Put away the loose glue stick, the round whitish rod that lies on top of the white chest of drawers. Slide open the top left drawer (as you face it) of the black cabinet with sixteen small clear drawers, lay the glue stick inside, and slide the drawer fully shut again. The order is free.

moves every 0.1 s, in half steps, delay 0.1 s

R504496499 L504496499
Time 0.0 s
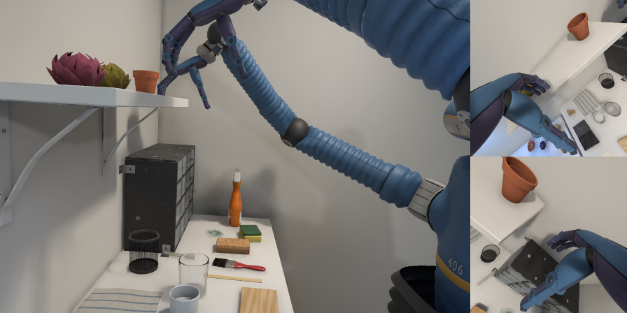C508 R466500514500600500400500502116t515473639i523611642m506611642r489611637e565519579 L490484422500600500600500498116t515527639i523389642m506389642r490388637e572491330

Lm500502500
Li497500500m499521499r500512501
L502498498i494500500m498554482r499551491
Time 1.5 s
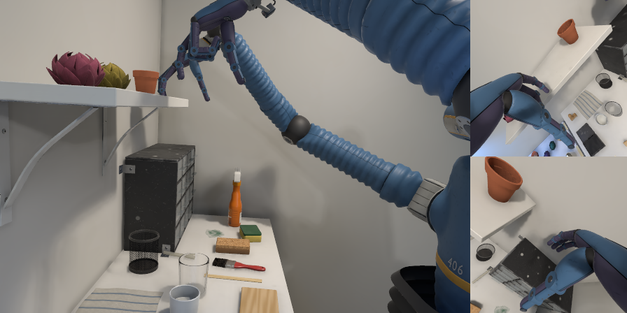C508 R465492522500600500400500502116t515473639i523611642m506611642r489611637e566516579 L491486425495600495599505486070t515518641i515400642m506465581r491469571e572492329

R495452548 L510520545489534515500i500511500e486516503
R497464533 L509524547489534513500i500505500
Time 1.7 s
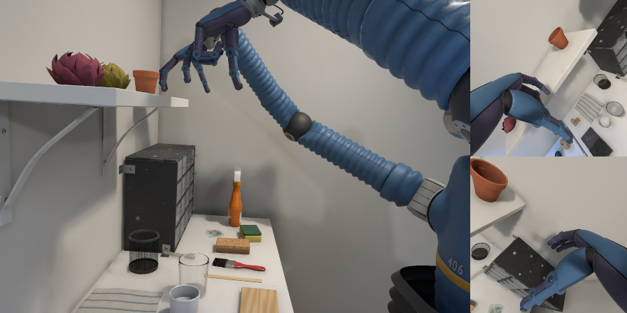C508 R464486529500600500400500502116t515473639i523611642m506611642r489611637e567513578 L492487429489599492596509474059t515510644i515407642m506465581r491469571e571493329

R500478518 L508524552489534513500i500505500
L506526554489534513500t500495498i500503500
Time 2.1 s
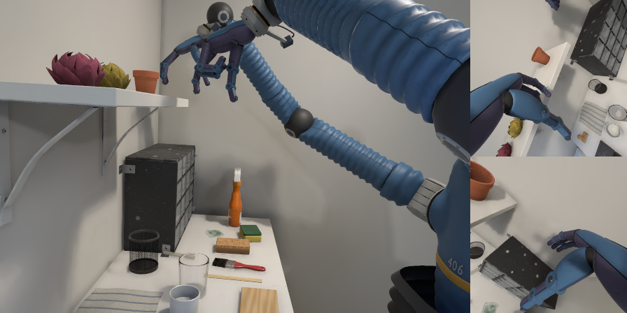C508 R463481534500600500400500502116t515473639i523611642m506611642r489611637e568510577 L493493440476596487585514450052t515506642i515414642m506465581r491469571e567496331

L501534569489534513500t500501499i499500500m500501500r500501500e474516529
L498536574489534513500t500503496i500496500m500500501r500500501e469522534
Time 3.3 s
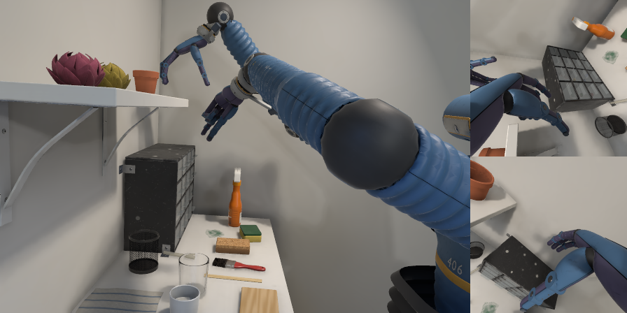C508 R463481534500600500400500502116t515473639i523611642m506611642r489611637e569509577 L485521495444583493525508404046t515501642i515416642m506465580r491468571e549509361

L479552581490528510500
L476552573492526510500e474542567
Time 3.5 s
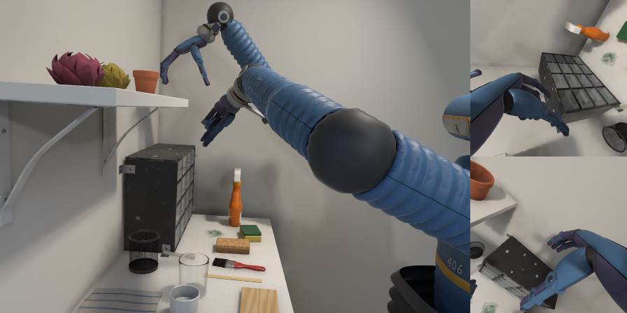C508 R463481534500600500400500502116t515473639i523611642m506611642r489611637e569509577 L483527504441581495515505401046t515501642i515416642m506465580r491468571e546512368

L468558559494520508500
L459560538497514505500
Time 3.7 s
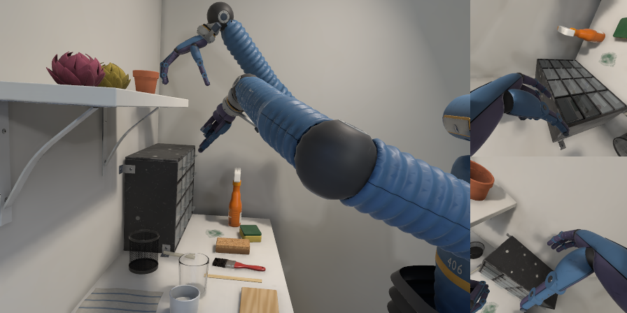C508 R463481534500600500400500502116t515473639i523611642m506611642r489611637e569509577 L480533513438578498505502400046t515501642i515416642m506465580r491468571e543516375

L457562518499508504500
L458552503
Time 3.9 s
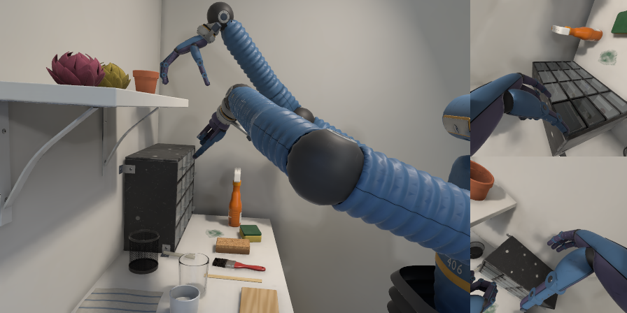C508 R463481534500600500400500502116t515473639i523611642m506611642r489611637e569509577 L476539518437577500500500400046t515501642i515416642m506465580r491468571e541521379

L467540497e490532510
L479528497
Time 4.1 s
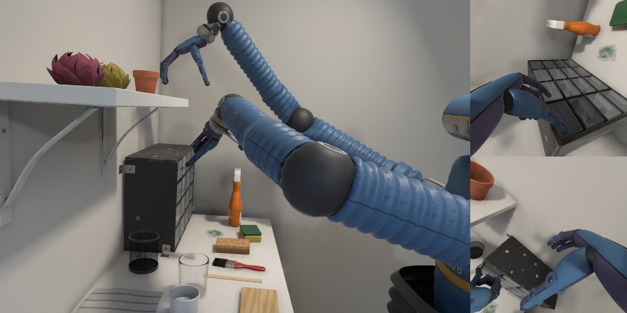C508 R463481534500600500400500502116t515473639i523611642m506611642r489611637e569509577 L471545519436577501498500400046t515501642i515416642m506465580r491468571e540525381

L489514498500500500500
hold
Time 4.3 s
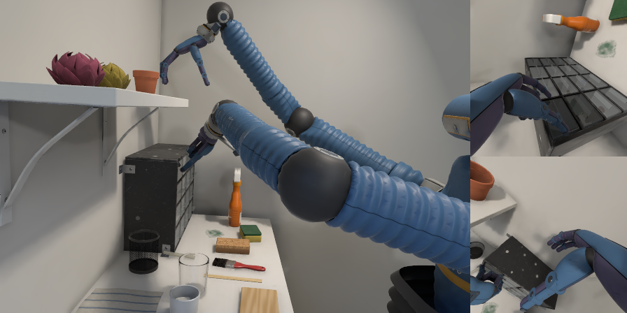C508 R463481534500600500400500502116t515473639i523611642m506611642r489611637e569509577 L468549519436576501498500400046t515501642i515416642m506465580r491468571e539527381

hold
hold
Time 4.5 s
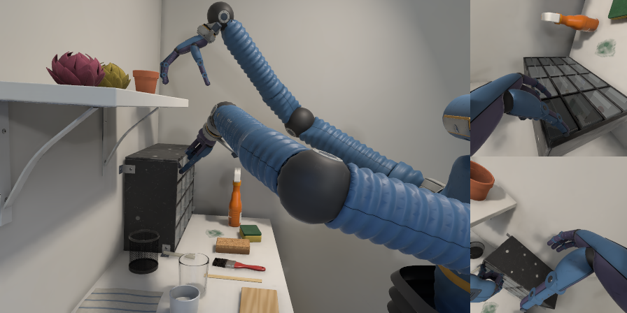C508 R464481534500600500400500502116t515473639i523611642m506611642r489611637e569509577 L468550519436577501498500400047t515502642i515416642m506465580r491468571e539528381

hold
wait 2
R505492495
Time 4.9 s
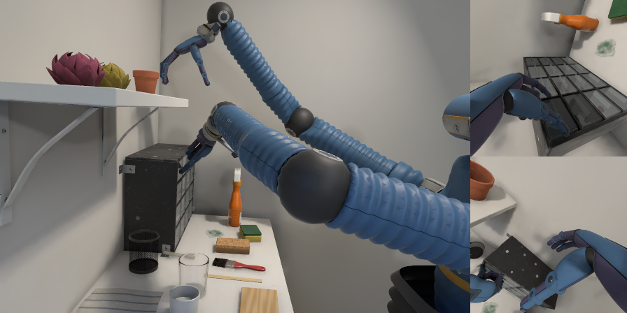C508 R463481534500600500400500502116t515473639i523611642m506611642r489611637e569509577 L467550519436577501498500400047t515502642i515416642m506465580r491468571e539528381

hold
R505492495
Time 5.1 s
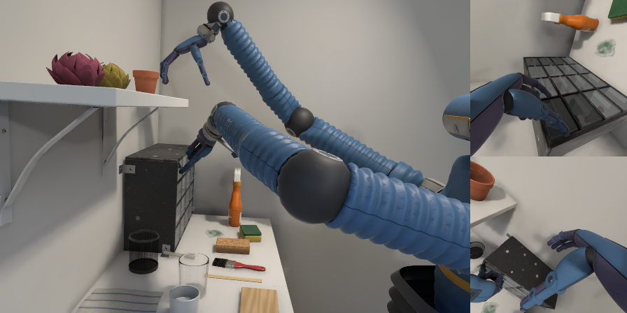C508 R464481534500600500400500502116t515473639i523611642m506611642r489611637e569509577 L467550519436577501498500400047t515502642i515416642m506465580r491468571e539528381

Lt500499500
hold
hold
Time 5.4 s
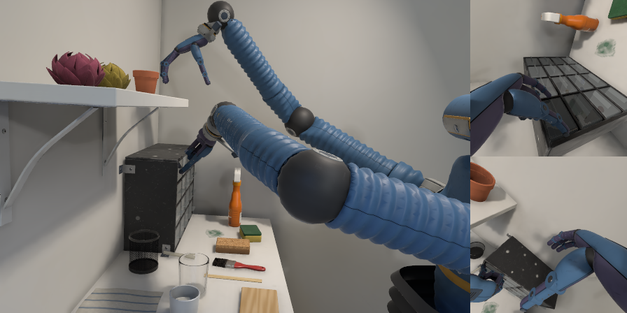C508 R464481534500600500400500502116t515473639i523611642m506611642r489611637e569509577 L467550519436577501498500400047t515502642i515416642m506465580r491468571e539528381

L503496493i500502500
L502496491i500505500
Lt500501500
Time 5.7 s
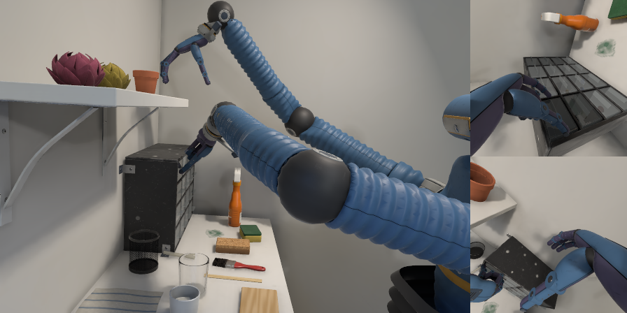C508 R464481534500600500400500502116t515473639i523611642m506611642r489611637e569509576 L468550519436577501498500400046t515502642i515416642m506465580r491468571e539528381

Lt500501500i500505500
L503494497i500505500
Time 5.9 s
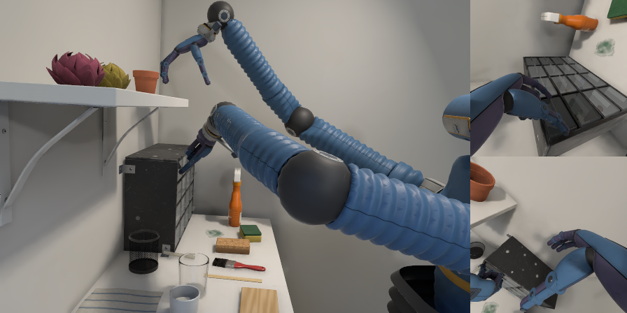C508 R464481534500600500400500502116t515473639i523611642m506611642r489611637e569509577 L467550518436577501498500400044t515501643i515420642m506465580r491468571e539528380

Li500505500
Li500505500
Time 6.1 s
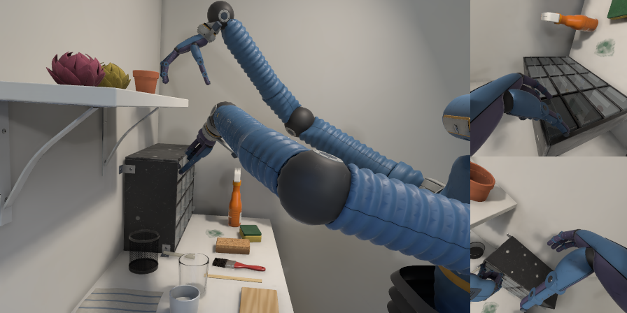C508 R464481534500600500400500502116t515473639i523611642m506611642r489611637e569508577 L467550518436577501498500400044t515502642i515421642m506465580r491468571e539528380

Li500505500
Lt500498501i500502500r500500499
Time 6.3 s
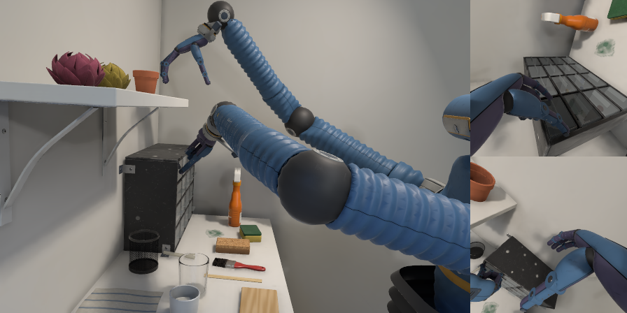C508 R464481534500600500400500502116t515473639i523611642m506611642r489611637e569508577 L468550518436577501498500400042t515502643i515425642m506465580r491468571e539528380

Lt500493502i501507499m500500498r500500498
Lt500487503i501512497m500500496r500500496
L505496497t500485502i501516496
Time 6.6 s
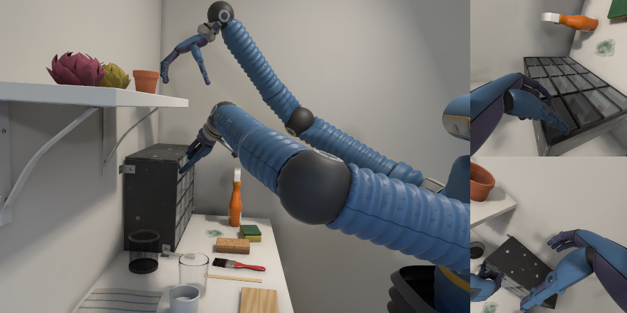C508 R464481534500600500400500502116t515473639i523611642m506611642r489611637e569508577 L467550518436577501498500400038t515499644i515426642m506465580r491468570e539528380

L521496495m500500496r500500496
L542496495t501486502i501517496m500500496r500499496
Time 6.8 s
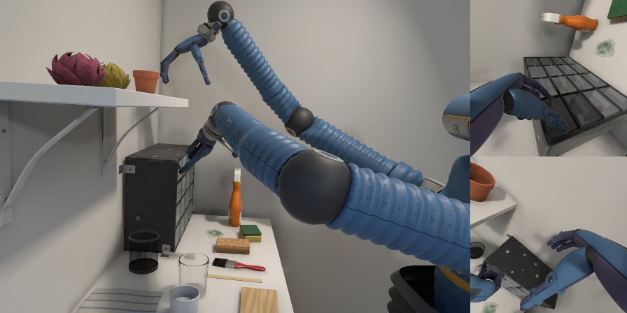C508 R464481534500600500400500502116t515473639i523611642m506611642r489611637e569508576 L468550518436577501498500400036t514497644i515427642m506465577r491468567e539528380

L558496495
L569496495m500500496r500499497e504492483
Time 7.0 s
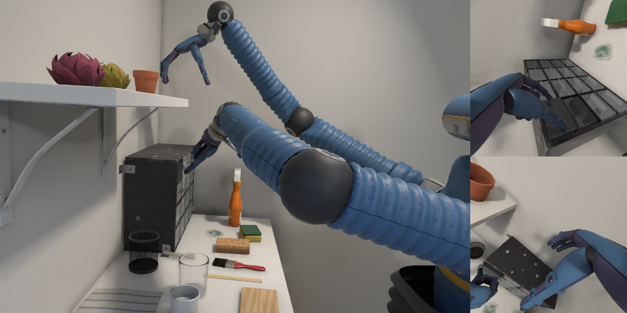C508 R464481534500600500400500502116t515473639i523611642m506611642r489611637e569508576 L471550518436577501498500400036t514496644i515426642m506465575r491468565e539527379

L573496496m501500496r500499497e505490485
L573498496e504492489
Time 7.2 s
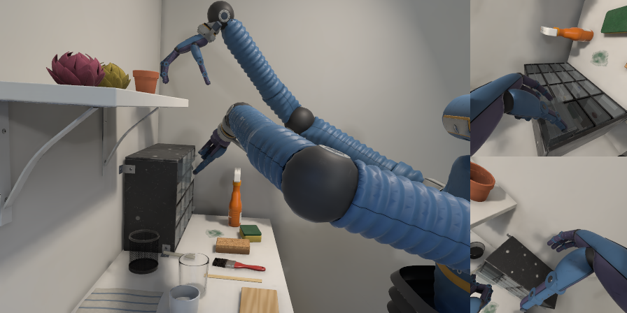C508 R464481534500600500400500502116t515473639i523611642m506611642r489611637e569508576 L480550518435576501498500400035t514496644i515426642m506465573r491467563e540525376

L571498496t502488502m500500496r500499497e504490491
L567496497
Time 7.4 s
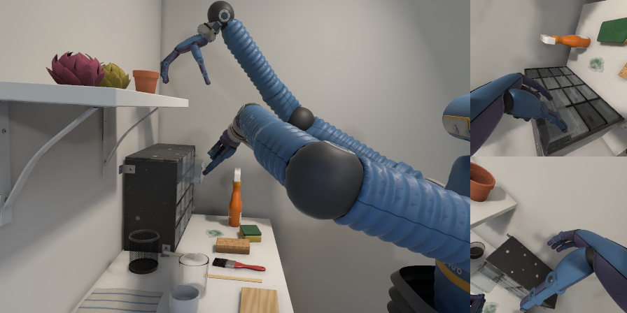C508 R464481534500600500400500502116t515473639i523611642m506611642r489611637e569509576 L488550518435576501498500400035t514496644i515426642m507465571r491467561e541524375

L554496496m500499496r500499497
L540498497
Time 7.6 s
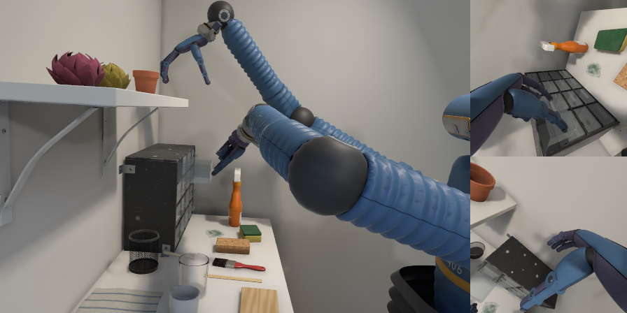C508 R464480534500600500400500502116t515473639i523611642m506611642r489611637e569508576 L494550518435576501498500400035t515496644i515426642m506465568r491466559e541522373

L522498497m500499498r499498499
hold
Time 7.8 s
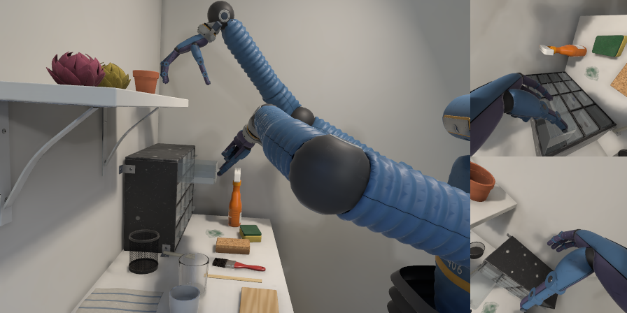C508 R464481534500600500400500502116t515473639i523611642m506611642r489611637e569509576 L498550518436576501498500400036t515496644i515426642m507464567r491465558e542521373

hold
hold
Lt501494501i501509498
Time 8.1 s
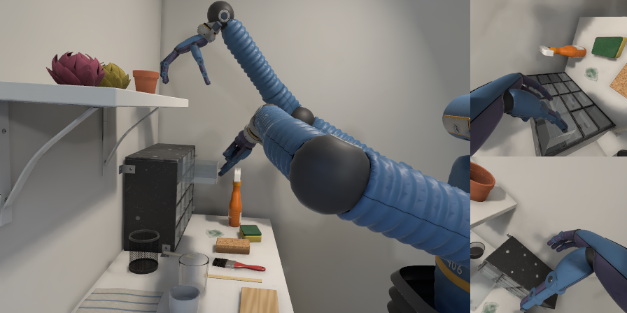C508 R464481534500600500400500502116t515473639i523611642m506611642r489611637e569509576 L498550517436577501498500400036t515496644i515426642m507464566r490464558e542521373

L503496497t500499500i500500501
Lt500501500i500499500
L505496497
Lt500501500i500500499
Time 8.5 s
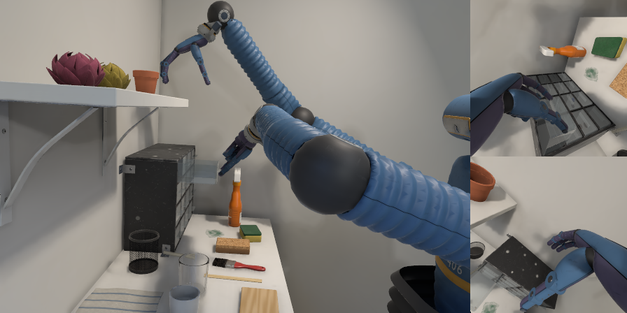C508 R464481534500600500400500502116t515473639i523611642m506611642r489611637e569509576 L498550517436577501498500400038t514497644i515424643m507464566r490464558e542521372

L508496498t500501500i500500499
L523496493t500503500i500499500
